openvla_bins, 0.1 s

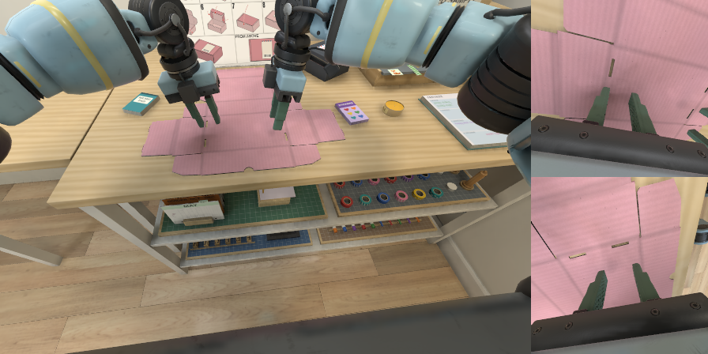R 26 -139 492, -17 67 73, 13 75 -65, 40. L -140 -141 505, 17 58 80, 98 -19 -6, 31. Base. Camera 1162, 0 -60 -80

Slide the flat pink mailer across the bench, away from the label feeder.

128 128 128 128 128 128 94 128 128 128 128 128 128 0 128 128 128
